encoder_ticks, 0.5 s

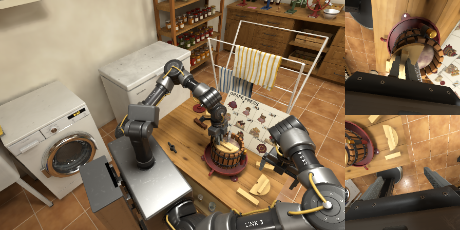R joints 139 34 -116 108 -83 39 -35, 469 -270 1101, 0 0 -100, 21 -98 0, 110. L joints 120 15 -104 110 -63 21 113, 474 47 997, 5 -18 -98, 97 24 0, 15. Torso joints 649. Base. Camera -53 -415 1825, 36 64 -68, 84 -53 -6
3629,2432,732,3276,1108,2489,1653,110,3412,2219,864,3298,1327,2289,3332,15,649,0,0,2048

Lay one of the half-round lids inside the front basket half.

3629,2432,732,3277,1108,2489,1653,110,3408,2218,859,3283,1326,2290,3317,0,649,0,0,2048
